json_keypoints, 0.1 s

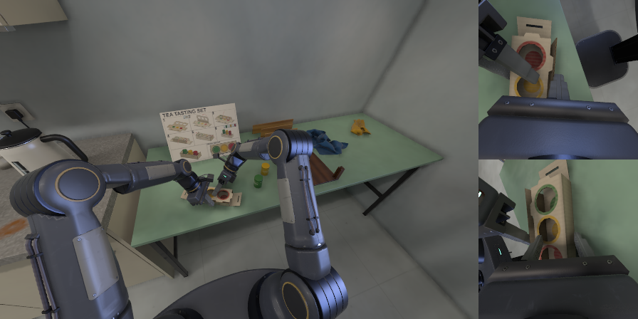R 521 -53 36, -21 60 -78, 78 -37 -50, 63. L 453 -15 44, -19 -38 -91, -91 42 1, 0. Camera 52 -24 671, 70 -21 -69, -29 -96 0
{"right": {"points": [546.5, -124.8, 129.3, 488.8, -38.0, 56.9, 553.7, -68.7, 15.6]}, "left": {"points": [475.3, 31.2, 152.2, 443.6, -10.3, 43.7, 461.8, -18.8, 43.5]}}

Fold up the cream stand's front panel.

{"right": {"points": [545.7, -123.0, 128.1, 487.5, -36.1, 56.3, 551.5, -66.2, 14.8]}, "left": {"points": [478.5, 29.8, 151.4, 447.9, -11.9, 42.7, 466.0, -20.3, 42.6]}}
